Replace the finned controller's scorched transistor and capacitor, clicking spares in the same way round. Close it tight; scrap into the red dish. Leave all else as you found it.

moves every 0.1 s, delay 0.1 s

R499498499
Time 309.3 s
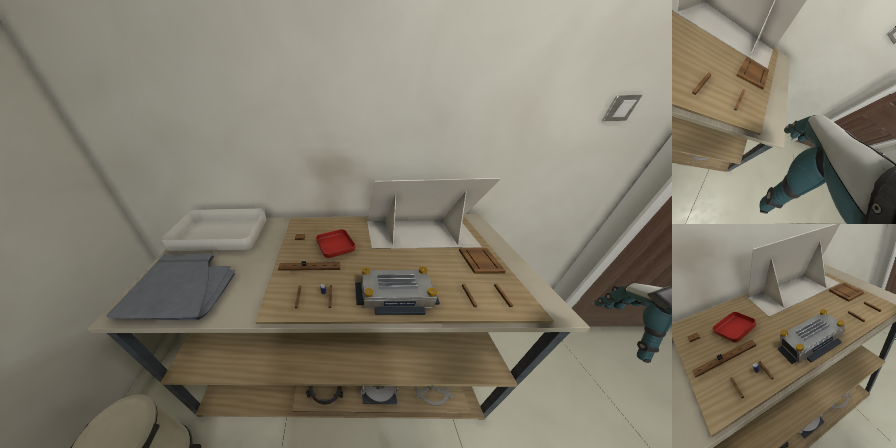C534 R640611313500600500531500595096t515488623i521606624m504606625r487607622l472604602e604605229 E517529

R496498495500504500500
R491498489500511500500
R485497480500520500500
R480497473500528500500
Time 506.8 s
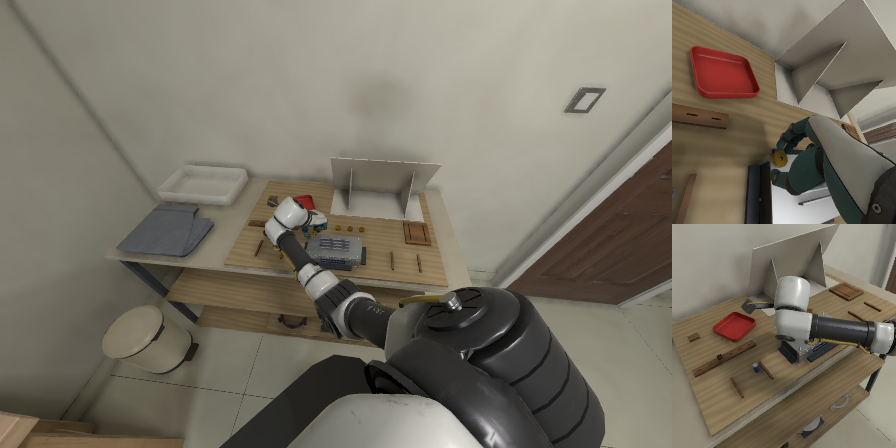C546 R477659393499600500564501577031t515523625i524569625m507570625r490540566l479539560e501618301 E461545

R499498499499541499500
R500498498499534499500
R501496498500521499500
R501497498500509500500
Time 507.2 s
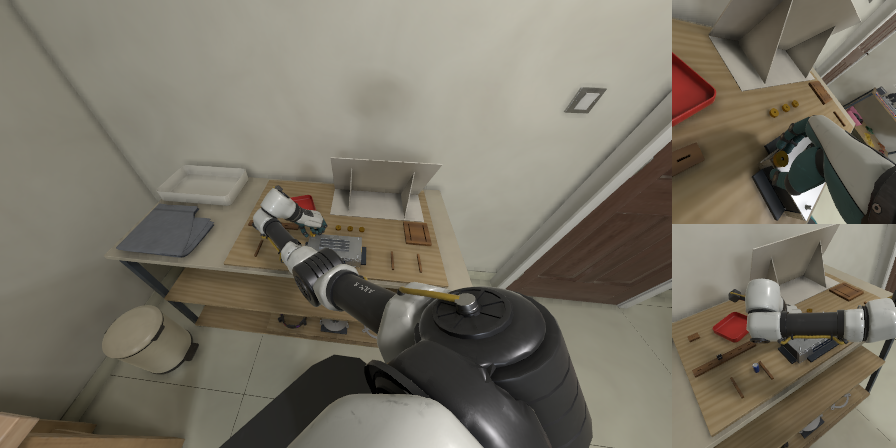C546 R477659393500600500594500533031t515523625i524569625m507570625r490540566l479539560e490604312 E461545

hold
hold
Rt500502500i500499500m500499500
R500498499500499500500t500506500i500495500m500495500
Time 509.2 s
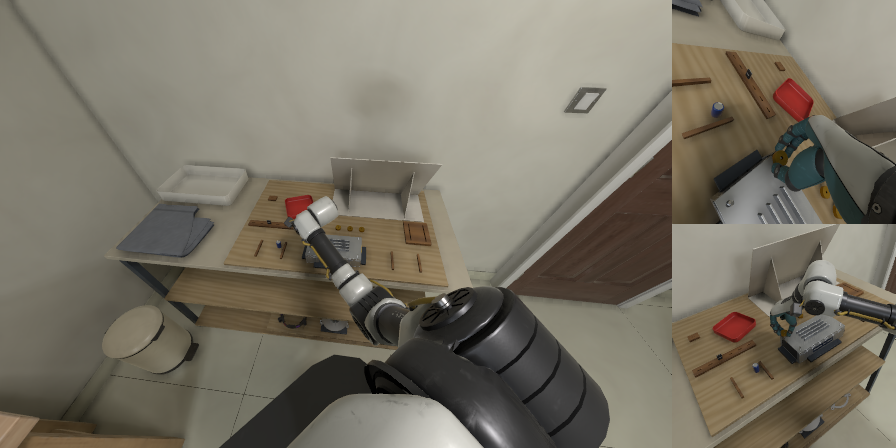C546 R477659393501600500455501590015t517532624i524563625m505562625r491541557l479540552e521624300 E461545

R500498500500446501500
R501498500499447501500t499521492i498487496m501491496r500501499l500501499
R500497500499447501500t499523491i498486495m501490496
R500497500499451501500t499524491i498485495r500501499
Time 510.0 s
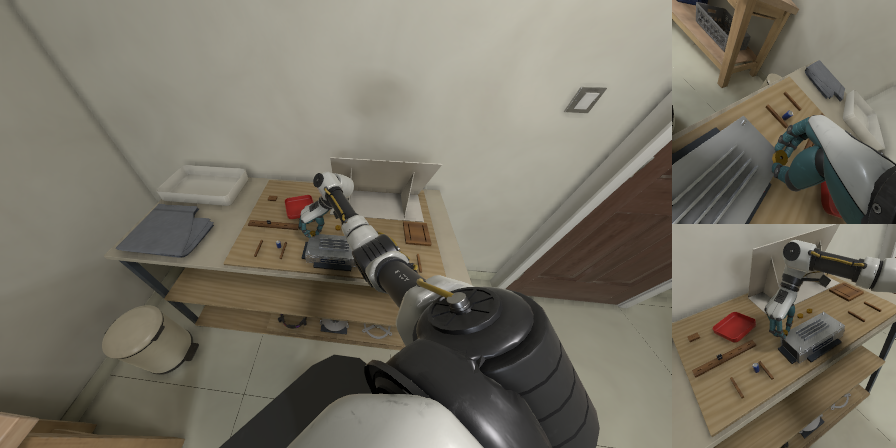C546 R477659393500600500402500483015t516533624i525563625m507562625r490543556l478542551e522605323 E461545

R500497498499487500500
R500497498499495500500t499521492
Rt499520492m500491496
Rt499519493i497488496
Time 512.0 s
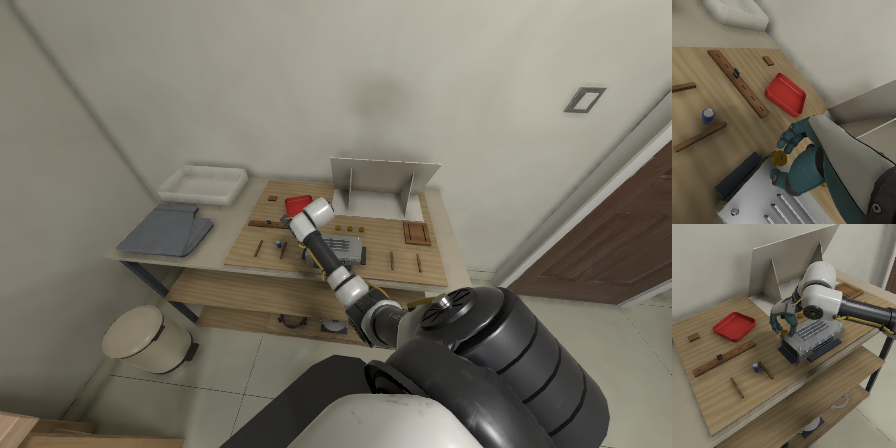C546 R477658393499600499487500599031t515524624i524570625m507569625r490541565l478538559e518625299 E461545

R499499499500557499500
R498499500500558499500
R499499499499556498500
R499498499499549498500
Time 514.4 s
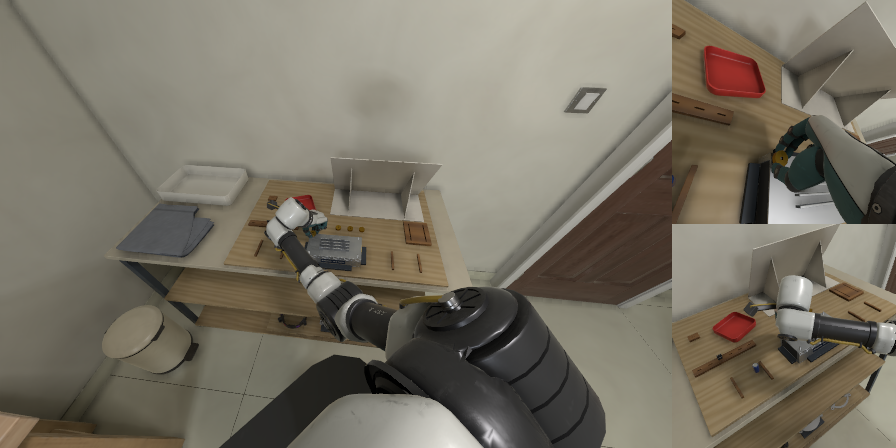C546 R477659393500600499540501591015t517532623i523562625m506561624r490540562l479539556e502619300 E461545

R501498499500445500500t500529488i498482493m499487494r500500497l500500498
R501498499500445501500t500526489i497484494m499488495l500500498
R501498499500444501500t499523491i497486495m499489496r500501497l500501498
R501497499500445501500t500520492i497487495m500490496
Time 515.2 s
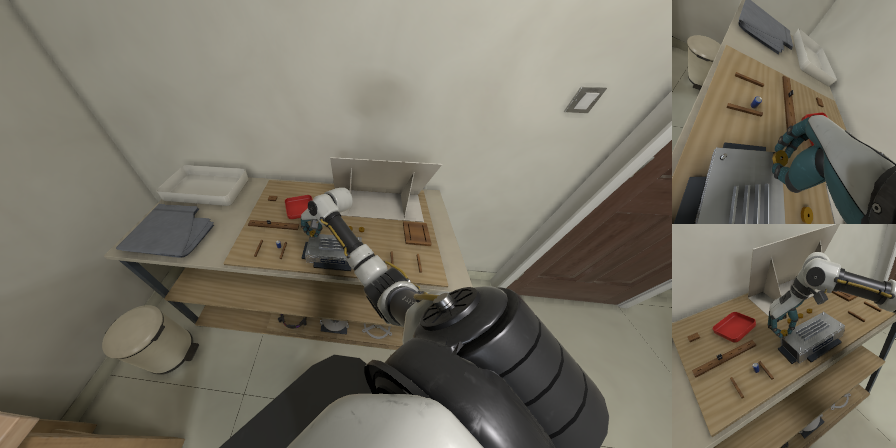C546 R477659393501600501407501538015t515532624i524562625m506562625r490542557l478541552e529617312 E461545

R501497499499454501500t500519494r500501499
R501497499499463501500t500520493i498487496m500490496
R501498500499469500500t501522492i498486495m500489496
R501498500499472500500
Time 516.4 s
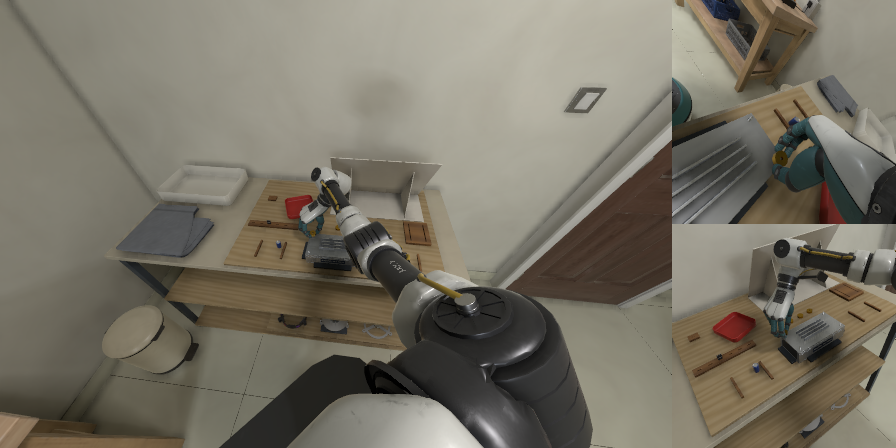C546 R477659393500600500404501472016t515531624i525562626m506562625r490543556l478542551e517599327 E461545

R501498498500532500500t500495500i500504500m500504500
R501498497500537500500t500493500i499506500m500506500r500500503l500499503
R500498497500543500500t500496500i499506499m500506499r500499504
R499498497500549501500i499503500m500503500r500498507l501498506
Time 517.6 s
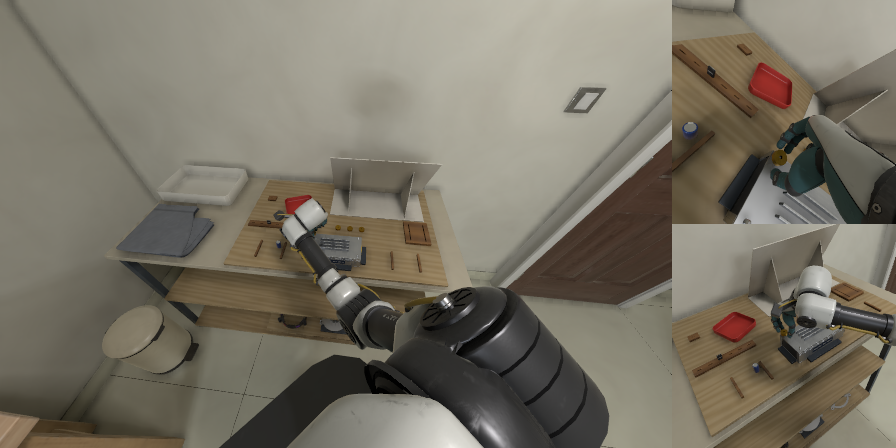C546 R477659393499600500511500599031t515524624i524570625m506570625r490541566l479540559e513624298 E461545

R499499499500557499500
R499498499500555498500
R499497499499548498500
R499497499499541499500
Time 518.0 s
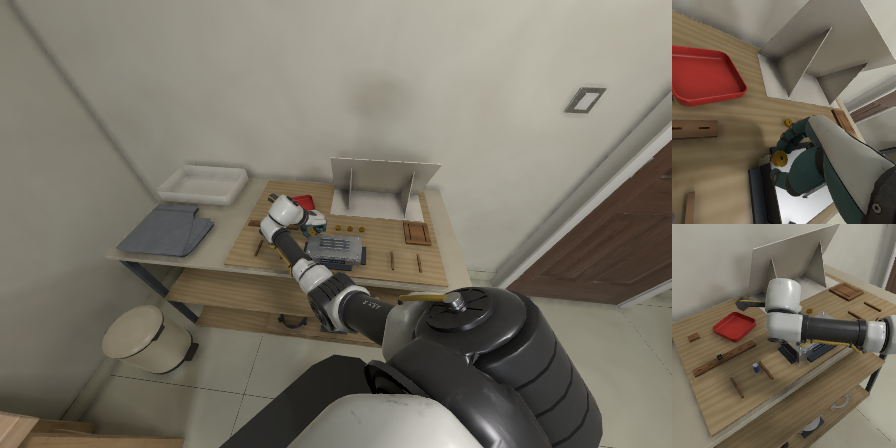C546 R477659393500600500576500564031t515524624i524570625m506570625r490541566l479540559e498615304 E461545

R500498498500534500500
R501498498500521500500
R501497498500509499500
hold
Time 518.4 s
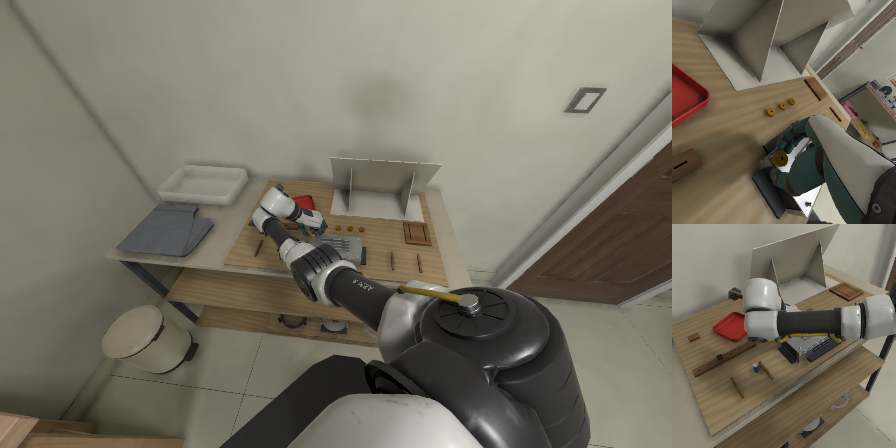C546 R477659393500600500595500530031t515524624i524570625m506570625r490541566l479540559e489601313 E461545

R500498498500500500500
hold
Rm500499500
R499498499500499500500t500509500i500496500m500495500
R499498498500498501500
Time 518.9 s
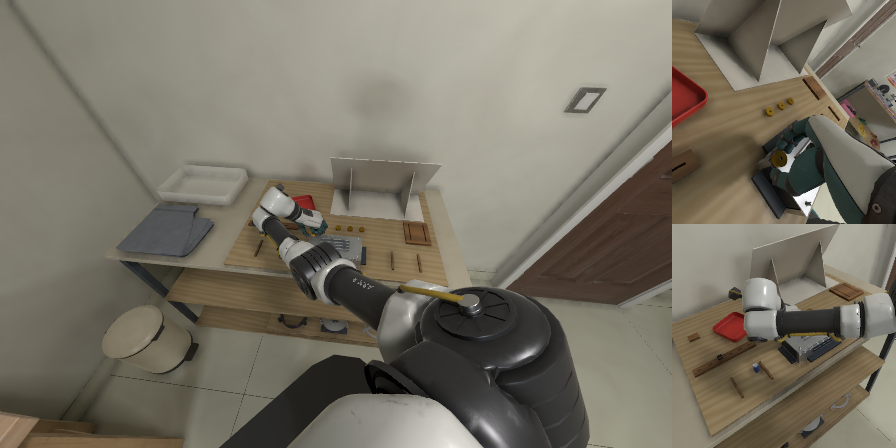C546 R477659393500600500595500530030t515524624i524570625m506570625r490541566l479540559e489600314 E461545

R499498498500497501500t500503500i500496500m500495500
R500499498500496500500t500497500i500496500m500495500
R501498498500494500500t500497500i500495500m500499500
R500498498500491500500t500501500i499500500m500499499
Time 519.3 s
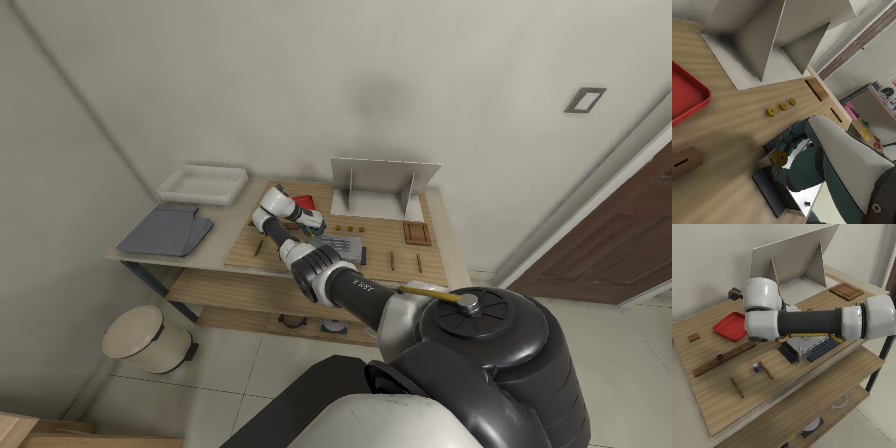C546 R477659393500600500594500534021t515528624i524564625m506564626r490541566l479540559e490603312 E461545

R499498498500482500500t501513497i499495498m500494497r500500498l500500499
R499499498501469500500t503526491i498489496m500488495r500500497l500500497
R500498498501459500500r500500497
R501498498501451500500i498488496m499487495r500500497l501500498
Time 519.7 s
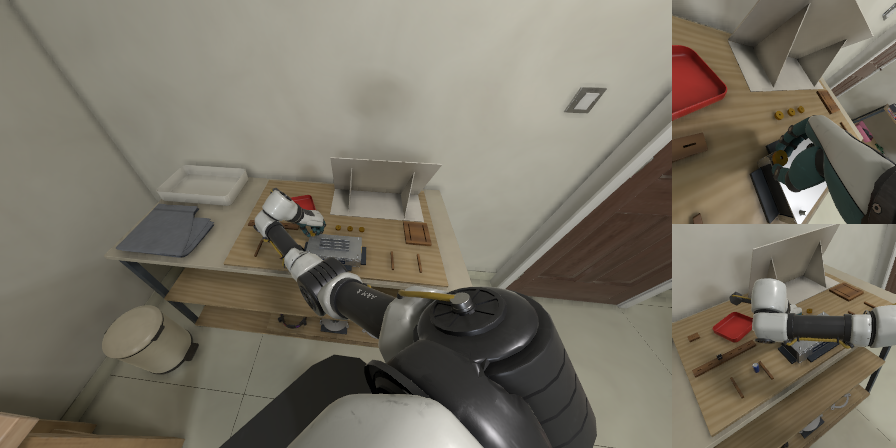C546 R476659393500600499583501555017t516532624i523564625m506564625r490541565l479540558e494610307 E461545

R501498499500447500500t502525490i498487495m499486494r500500497l501501498
R500498499500445500500t500520493i499489497m499488495r500500497l501501498
R500498499500445500500t500523491i498488496m500487494r500500497l500500498
R500498499501445500500t501527488i498486495m500486493r500500497l500500498
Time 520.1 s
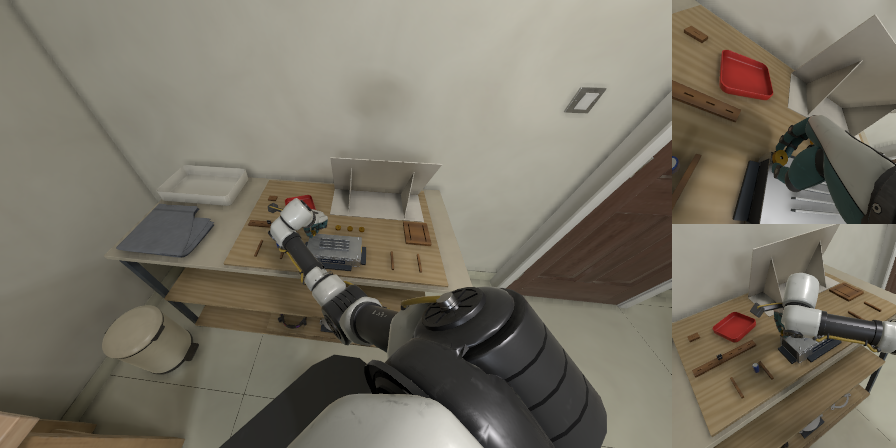C546 R477659393500600499528501596016t516532624i524563625m506563625r490541561l479540555e507622299 E461545

R500498499501445500500t502530487i498485495m500484493l500500498
R500498498500445501500r500501498l500501498
R500497499500445501500r500501498
R500498499500446501500t503528488i497487495l500501499
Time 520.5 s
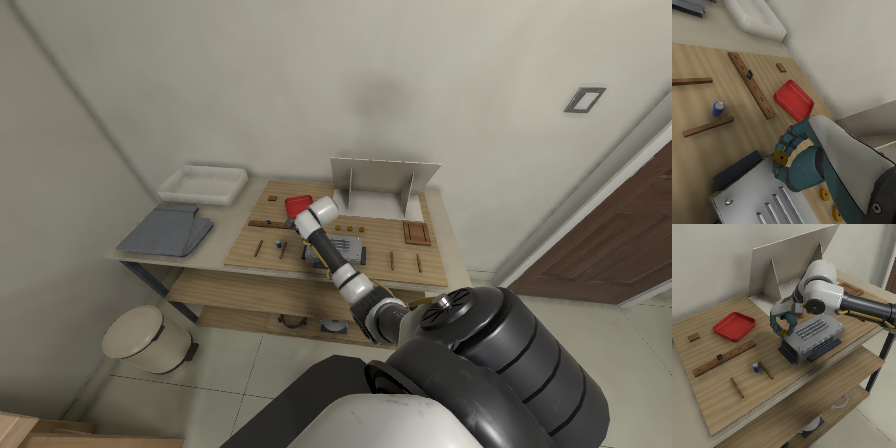C546 R477659393500600500454500589015t515532624i524562625m507563625r490541558l479541552e523624301 E461545

R500498499500447500500t503525489i497489495m499486493r499501499
R500498499499447500500t503524491i498490496m499487494
R500498499499448500500t503523491r500501499
R500497499500455501500t503526489i498488496m499486493r500501499
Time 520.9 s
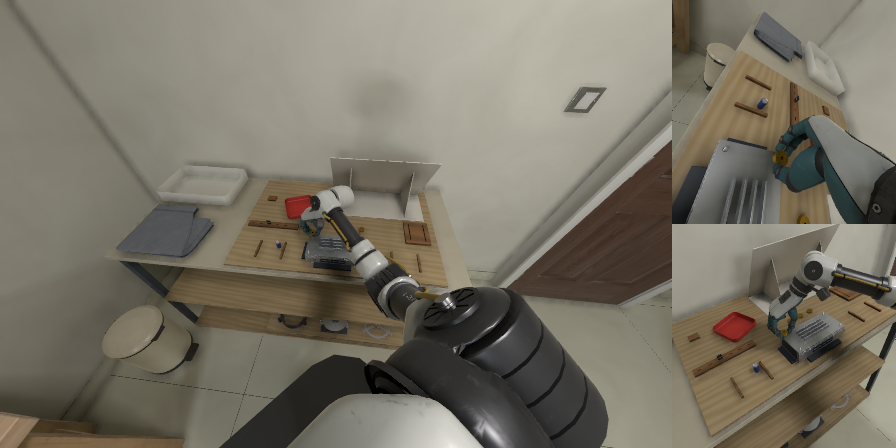C546 R476659393501600500406501535016t515532623i524562624m506563625r490542557l478542551e529616313 E461545

R500497499500465501500t503527489
R500497499500470500500
R499497498500473500500t503528488i497486495m500486494
R499497498500482500500
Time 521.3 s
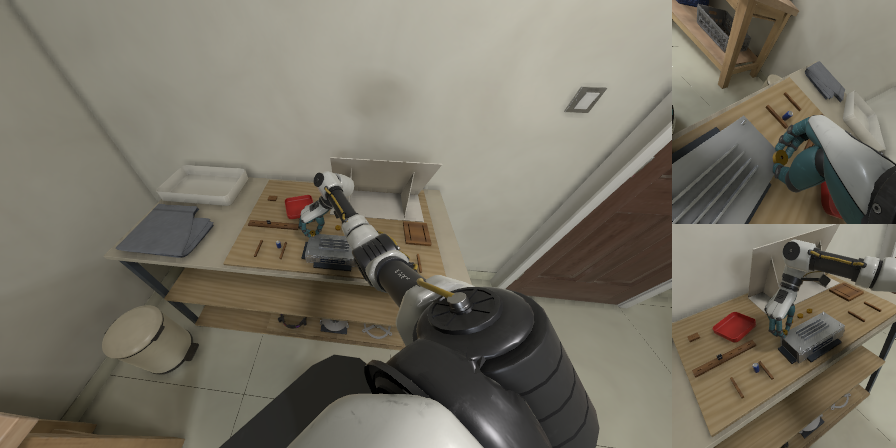C546 R477659393500600500402500482015t515533623i524563625m505562624r490543556l478542551e520603324 E461545

hold
Rm501487494
hold
hold
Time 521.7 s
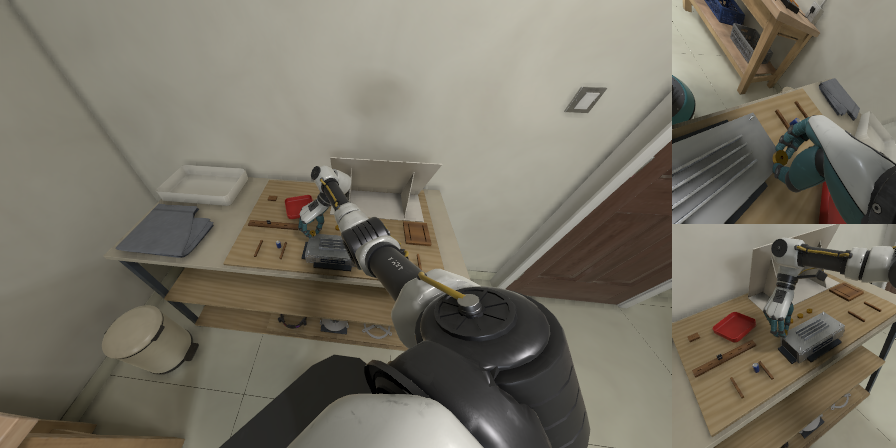C546 R477659393500600500406500466015t515532623i523563625m505561624r490543556l478542551e515597328 E461545

R500497497500502500500t501515495i499493498m500493497
R500497498500506500500t500501500i499500500m499500500
R500498498500516500500t500498500i500502500m499502500
R500498498501526500500t500496500i500504500m500504500
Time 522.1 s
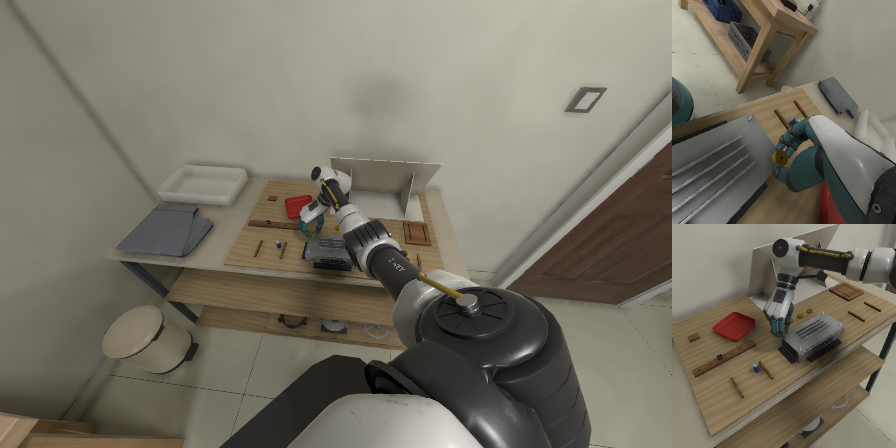C546 R477659393500600499404500472018t515531624i523564625m505562625r490543556l478542551e518601326 E461545

R501498497501531500500t501494500i500506500m500506500r500499502l500499501
R501498497500536500500t501494500i500506500m501505500r500497503l500498504
R500498498500543500500t500496500i500502500m501504500r500498506l500499503
R499499498500549500500r500499504l501499505
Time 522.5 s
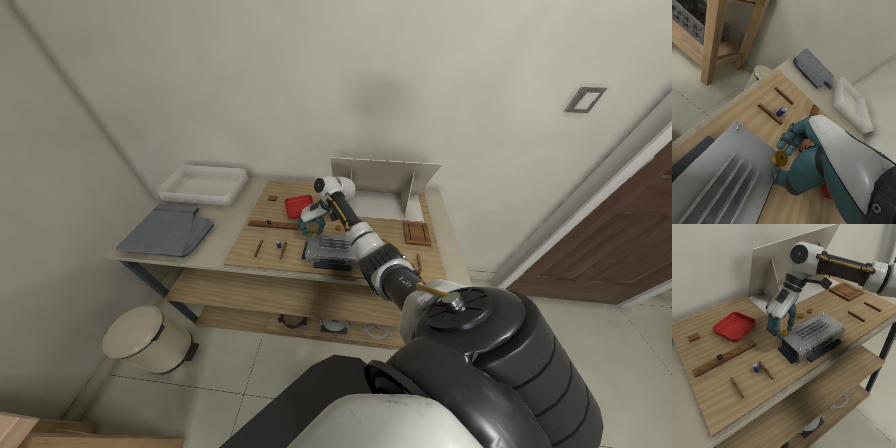C546 R477658393500600500400500510029t515525624i524570625m505568624r490541558l478541553e526611318 E461545

R498499498500553501500m501501501r500500503l501499504
R498499498500554501500r500500502l501499504
R499498498500556500500r500500502l500500502
R499498498500557499500r500500502l500500502
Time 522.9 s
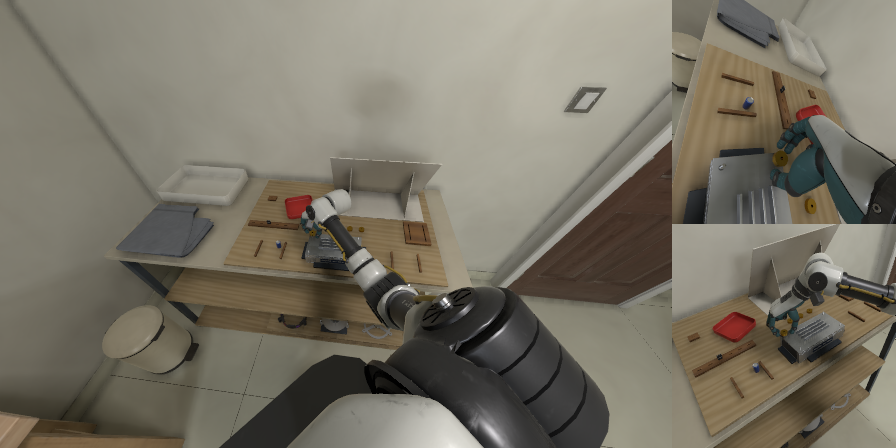C546 R476659393499600499430500572031t515523624i524570625m506570625r490540563l479539558e528622305 E461545

R499499499500558499500r500500502l500500501
R499500499500557499500r500500502
R499499499500557499500
R499499499500557498500
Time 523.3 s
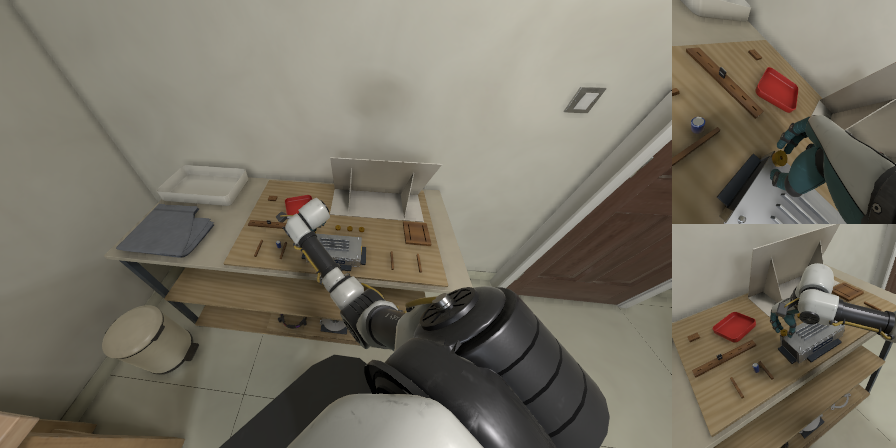C546 R477659393498600499501501600031t515523624i524569625m506570625r490540565l479539560e513624298 E461545

R499498499500557498500
R499498499499555498500
R499498499499548499500
R499498499499542499500
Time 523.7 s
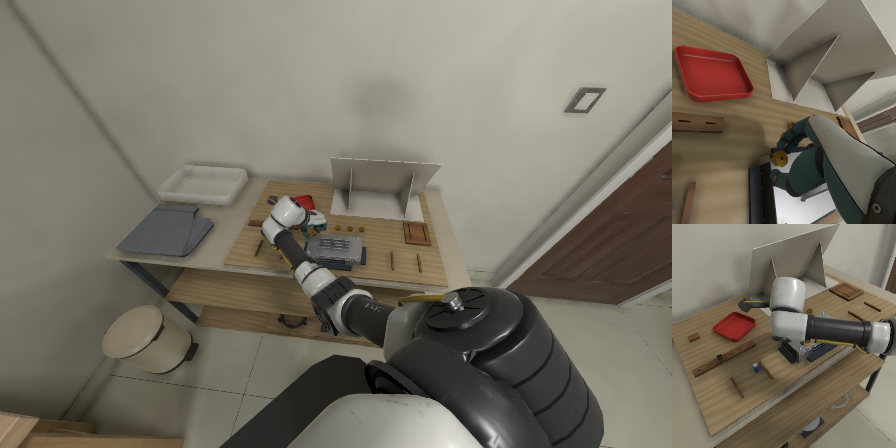C546 R477659393499600500570501571031t515523624i524569625m506570625r490540566l479539560e498615304 E461545

R500498498500535499500
R501496498500521499500
R501497498500508500500
hold
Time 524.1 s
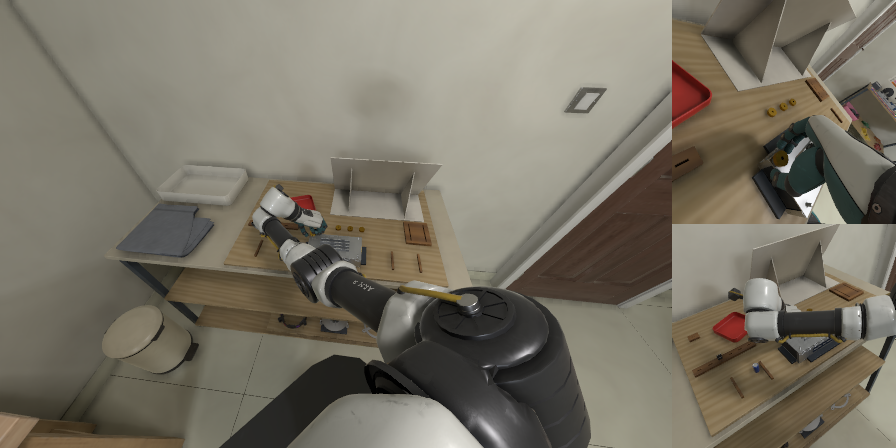C546 R477659393500600500595500530031t515523624i524569625m506570625r490540566l479539560e489601313 E461545

hold
R500498498500499500500t500506501i500494501m500495500
R500498498500498500500t500509501i500491501
R500498498500497500500t500504500i500495500m500495500
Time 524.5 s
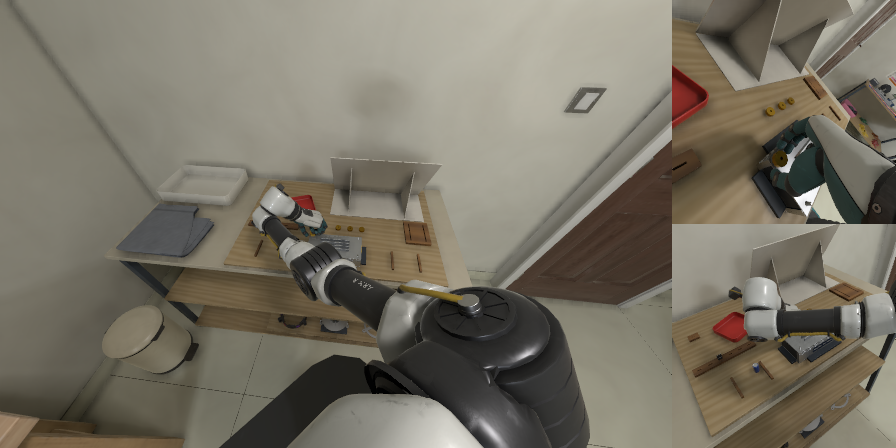C546 R477659393500600500595500531026t515526624i524567626m506567626r490540566l479539560e489601313 E461545

R500498498500495500500t500505500i500496500m500495500
R500498498500493500500t501510497i499493498m500495498r500500499l500500499
R500498498500488500500t502520493i498489496m500492496r500500497l501500497
R500498498500476500500t502521492i498488495m500492495
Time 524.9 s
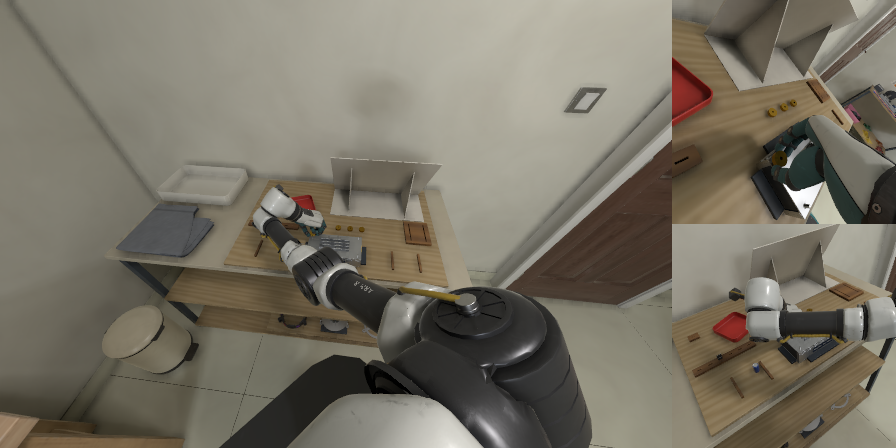C546 R477659393500600500593500536018t515530625i524563626m506563626r490540566l479539559e490604312 E461545

R500498498500464500500t501518494i498490497m500493497r500500497l501501497
R500498498501455500500i498489497m499492497r500500497l501500497
R501497498501450500500t501522492i498487496m499490496r500500497l500500498
R501498498501446500500t501525490i498485494m499488495r500500497l500500498
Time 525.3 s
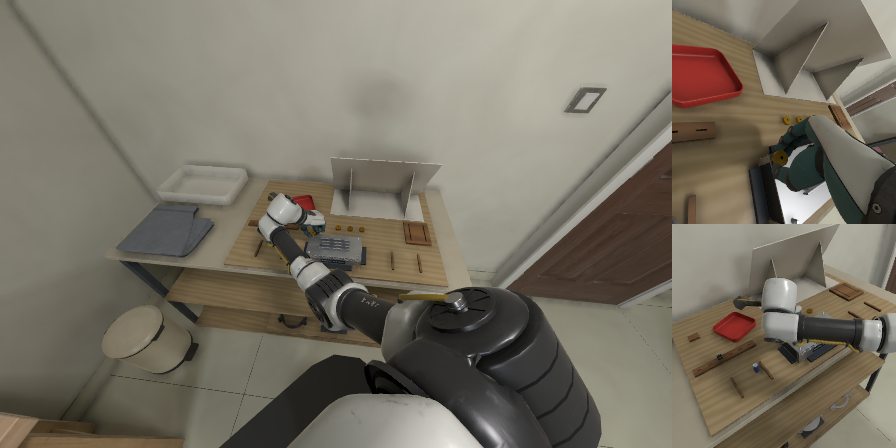C546 R477659393500600499569501572016t516532624i524563626m506563625r490540562l479540556e498615303 E461545

R501498499500445500500t501526489i498484494r500501497l500500498
R501497499500445500500t502528489i497483494m500487495l500501498
R500497499500445500500t502527489r500501498l500501498
R500497499500444501500t502525490i497484494m500489495
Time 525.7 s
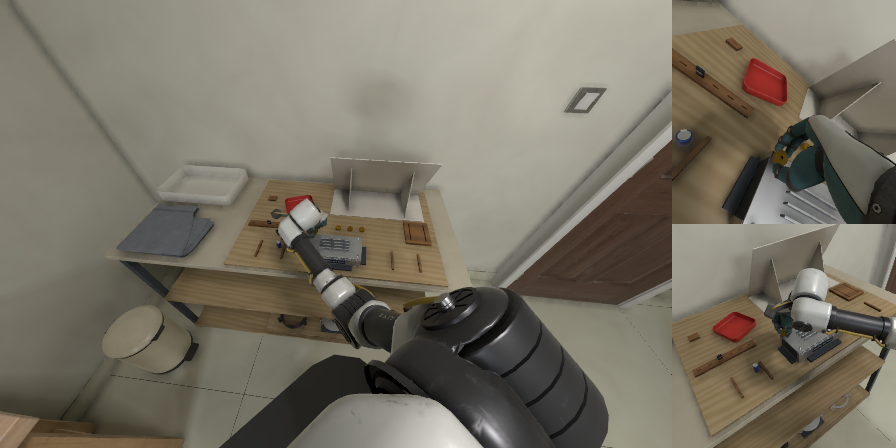C546 R477659393500600499502501600014t515533624i525562625m505562624r490540558l479540553e513624298 E461545

R500497499500444501500t502522492i497486496m500490496r500501499l500501499
R500497499500445501500t502519493i497488496m501491496l500501499
R500497499500446501500t502517495m501492497r499501499
R500498499499447501500t502513496i498490497m501494498r499501499
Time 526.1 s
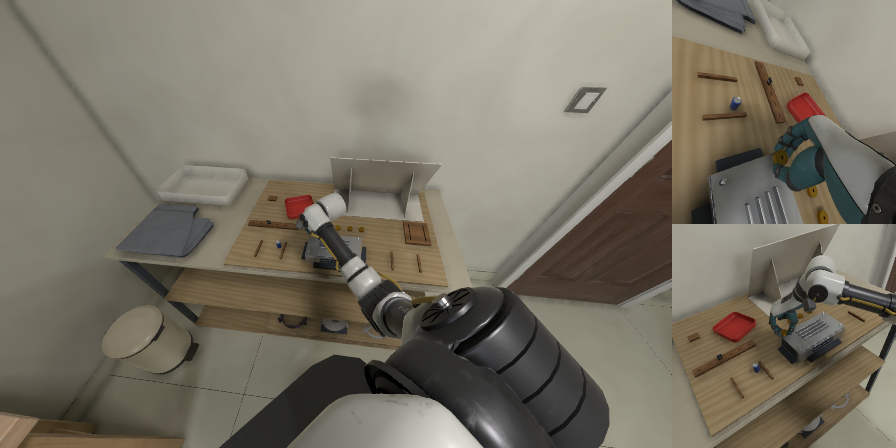C546 R477659393501600500432501574015t514532624i524562626m505562625r490541557l478541551e527622304 E461545

R500498499499447501500t502513496i498491497m500494498r499501499
R500497499499451501500t502511496i498492497m500495498r500501499
R500497499499459501500t502511497
R501497499500467500500t502514496i498491497m500494498r500501500
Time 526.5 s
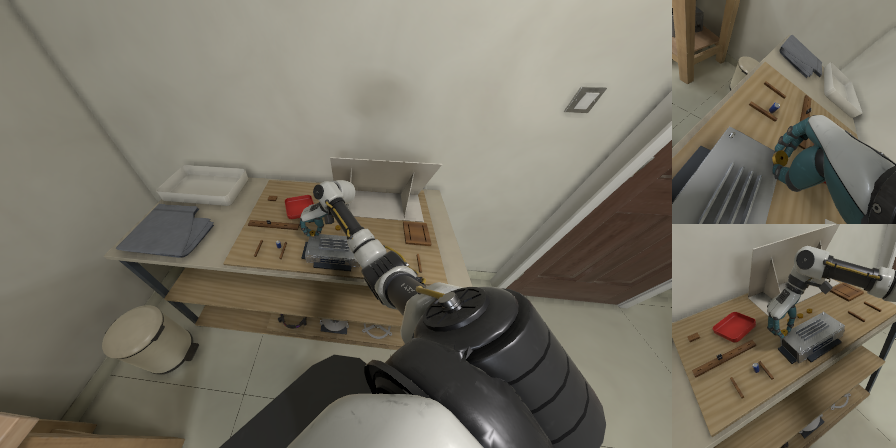C546 R477659393500600500401500511016t514531624i524562626m506563625r490542556l478542551e526611318 E461545

R501497499500471500500t502515496i498490497
R501497498500477500500t502517495m500493497
R500497498500487500500t502516495
Rt501514495m500493497
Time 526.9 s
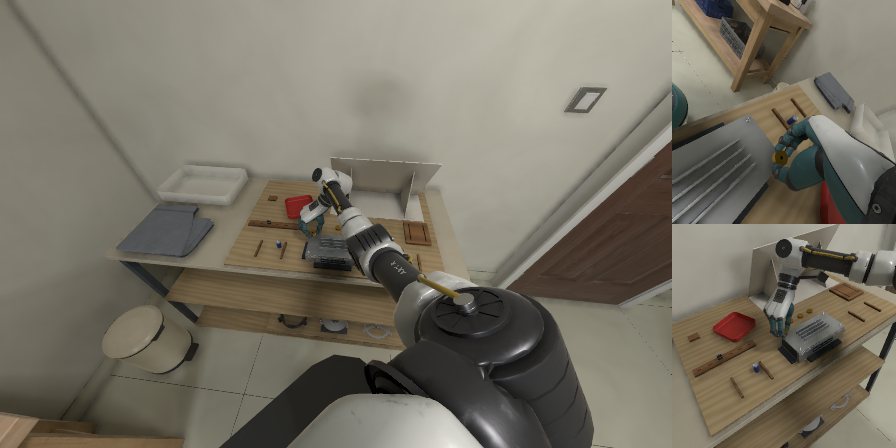C546 R477659393500600500404500471016t515532624i524563626m506563625r490543556l478542551e517599327 E461545

hold
hold
hold
R500497498500502500500t501512496i498491497m500495498
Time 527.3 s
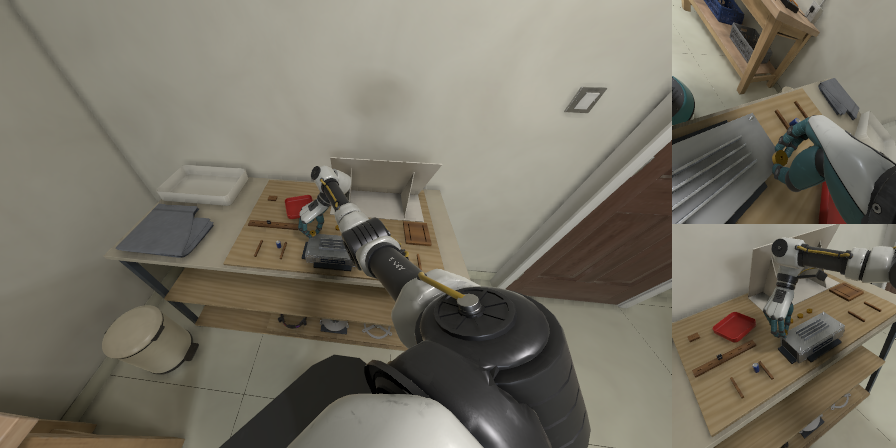C546 R477659393500600500406500467016t515531624i524562626m506562625r490543556l478542551e516597328 E461545

R501497498500506500500t500505499i499497499m500498499
R501497498501516500500t500499500i500501500m500501500
R501498498501525500500t500497500i500503500m500503500
R500498497500531500500t501495500i500505500m500505500
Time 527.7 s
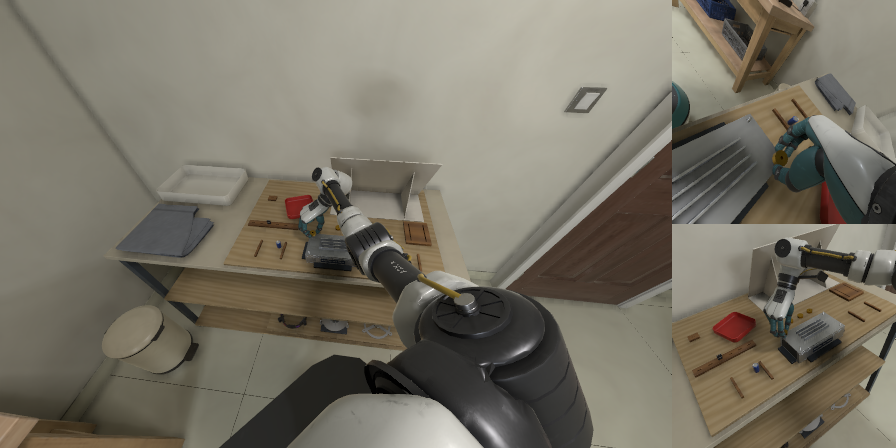C546 R477659393500600500403500476018t514531624i524564626m506564625r490543556l478542551e519601326 E461545

R500498498500536500500t501494500i499507499m500506500r500500503l500499501
R499498498500544500500m500504500r500499504l501498505
R499499498500550500500i500502500r500496505l500499504
R498498497500553500500r500498505l500499503
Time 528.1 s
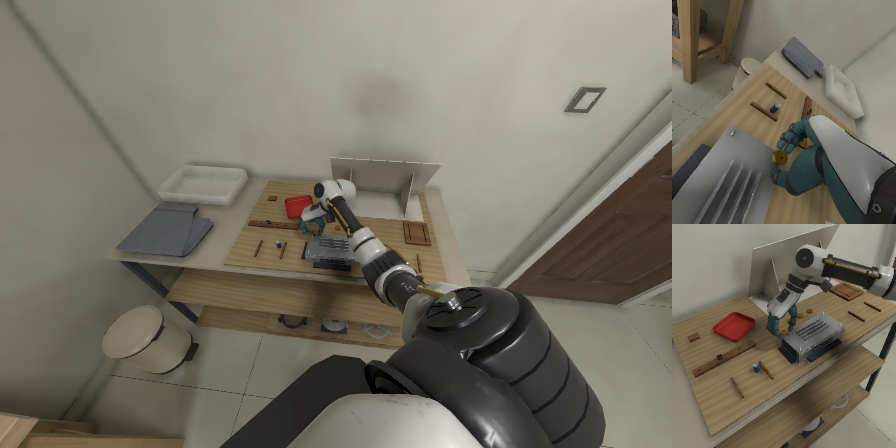C546 R477658393501600500403501525030t515525624i524570625m506570625r490543559l478540553e528614315 E461545

R498498498500554500500i500499500r500501504l500500502
R499498498501556500500r500501503
R499499498501556500500r500500502l501500502
R499500498500557499500
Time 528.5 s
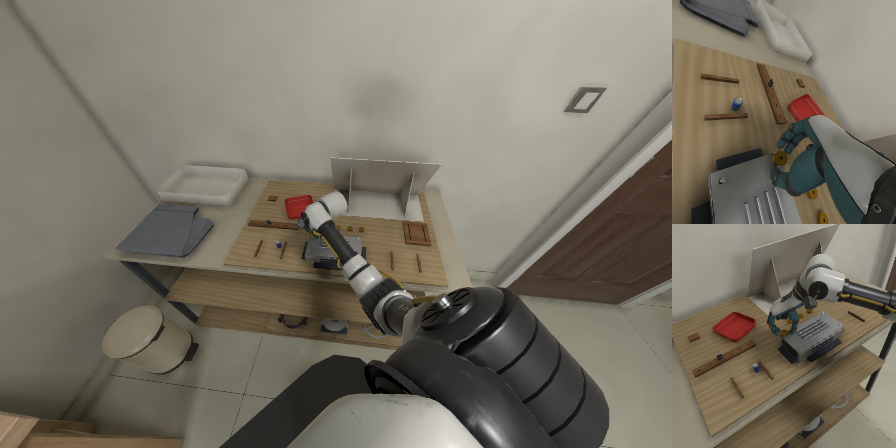C546 R477658393500600499445500584031t515524624i524570625m506570625r490541564l478540556e525623303 E461545

R498500499500557499500r500499501l500500502
R498499499500557499500l500500502
R498499499500557499500r500500501
R499498499499558499500
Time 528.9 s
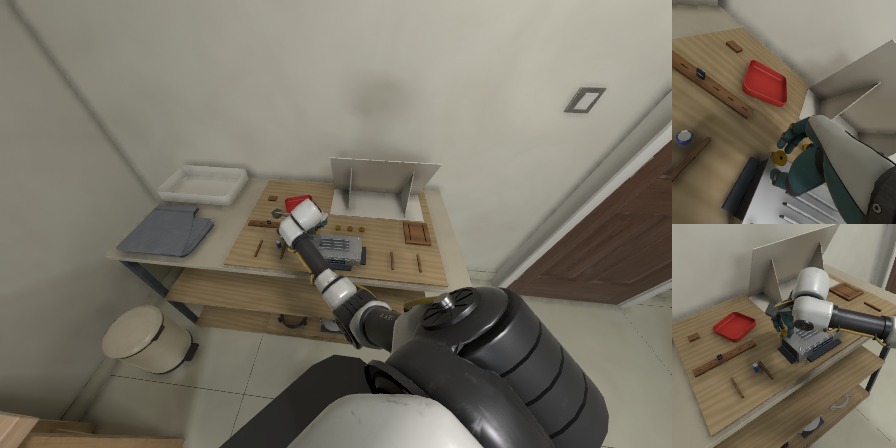C546 R477659393499600500520500598031t515524624i524570625m506570625r490540566l478539559e509623298 E461545

R499498499499555498500
R500497499499548498500
R499498498499541499500
R500498498500534500500
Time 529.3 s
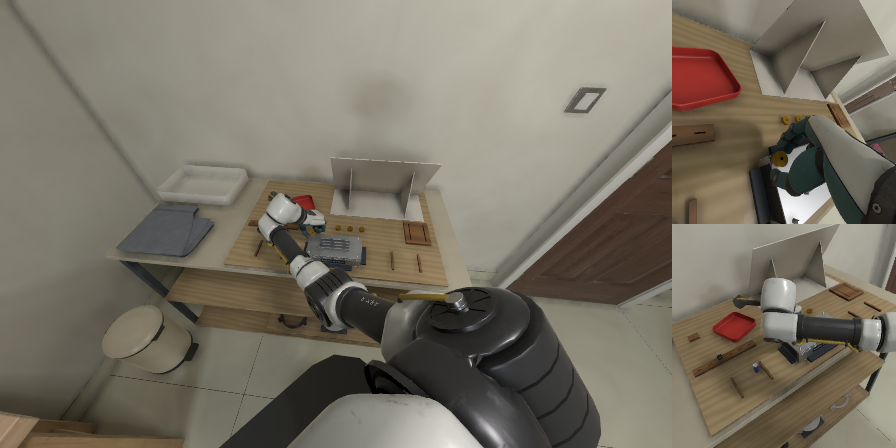C546 R477659393499600500581501559031t515524624i524570625m506570625r490540566l478539559e495611307 E461545

R500497498500521499500
R501497498500509499500
hold
hold
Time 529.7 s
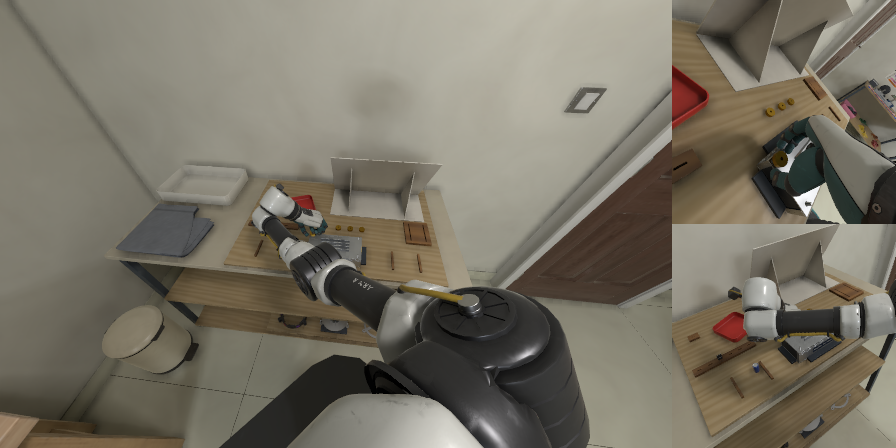C546 R477658393500600500595500530031t515524624i524570625m506570625r490540566l478539559e489601313 E461545

Rm500499500
R500498499500499500500t500509500i500491500m500495500
R500498499500498500500
R500498498500496500500t500503500i500495500m500495500
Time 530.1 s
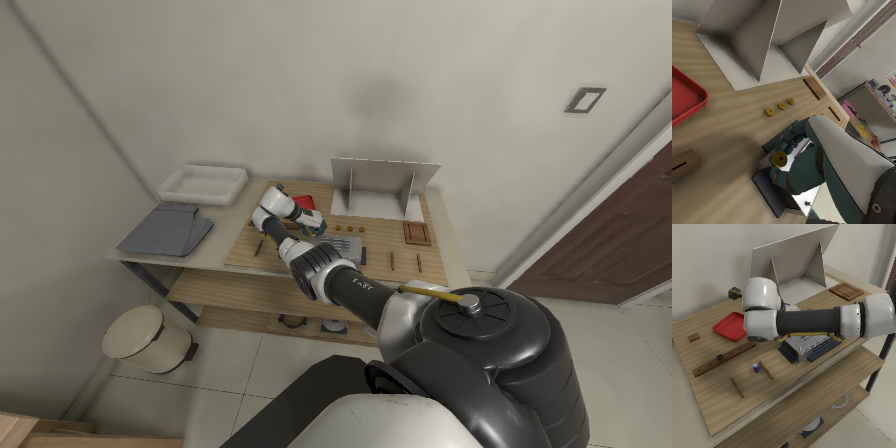C546 R477658393500600500595500531023t515528624i524565625m506567625r490540566l478539559e489601313 E461545

R500498498500495500500t500498500m501495500
R500499498500493500500t500504499i500497499m500498499
R500498499500489500500t501518495i499490497m500493497r500500498l501500498
R500498498500476500500t502525491i498487496m499490495r500500497
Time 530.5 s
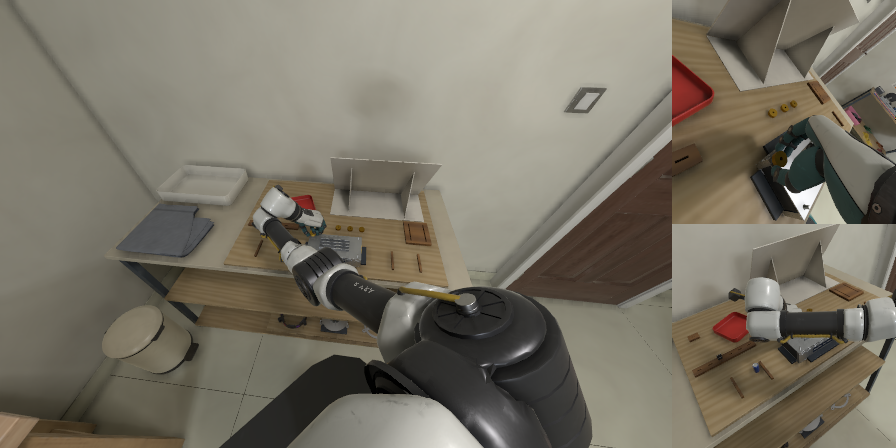C546 R477659393500600500592500538019t516529624i524563625m506563625r490540566l478539559e490603312 E461545

R500498498500464500500r500500497l501500497
R501498498501455501500i498487496m500490496r500500497
R501498498501450501500t502525490i497485495m500488495r500500497l500500498
R501498498501446500500t502528488i497484494m500486494r500500497l500500498
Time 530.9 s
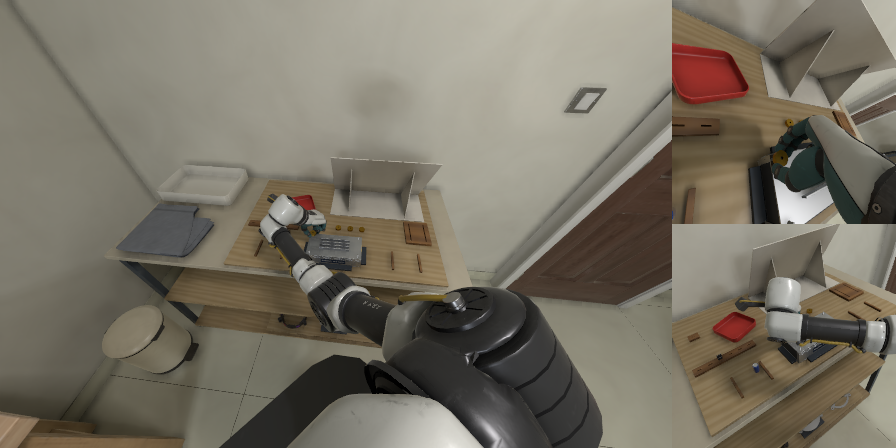C546 R477659393499600500563501578015t516532624i524562625m506563624r490540562l479540556e498615304 E461545

R501498499500445500500t503531486i497482493m499485493r500500497l500500498
R501498499500444500500t502529488i497483494m499486494r500500497l500501498
R501498499500444500500t502528488i497484494m500487494l500501498
R500498499501445501500t503525490i496485494m501489495r500501498l500501498
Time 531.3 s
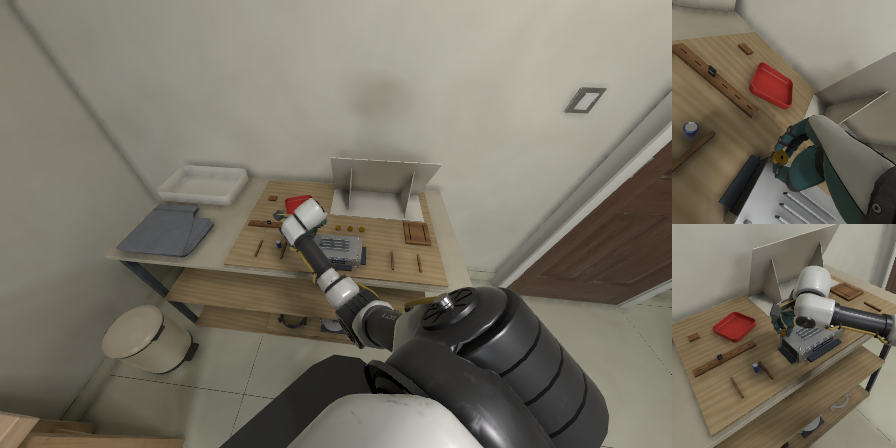C546 R477659393500600499491501600014t515533623i525562625m505562624r490540559l479540553e513624298 E461545

R500498499500445501500t503523491i497485495m501490496l500501498
R500498499500445501500t503521492i497486495m500491496r500501499
R500498499500446501500t503520493i497487496r499501499l500501499
R500498499499447501500t503518494i496488496m500492497
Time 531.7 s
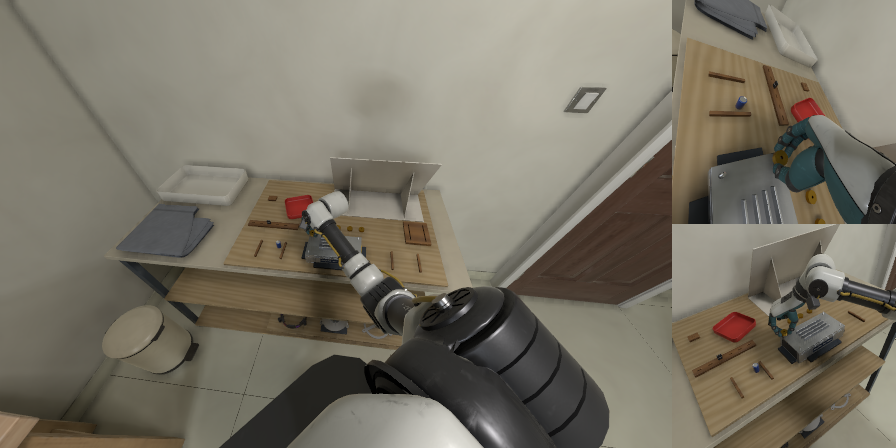C546 R477659393501600500426500567015t515532623i525562625m506562624r490541557l478541551e527622305 E461545

R500498500499447501500r500501499
R500498499499451501500t503517494i497489496m500493497r500502499
R500498499499459501500
R500498499499467500500t503520493i498487495m500492496
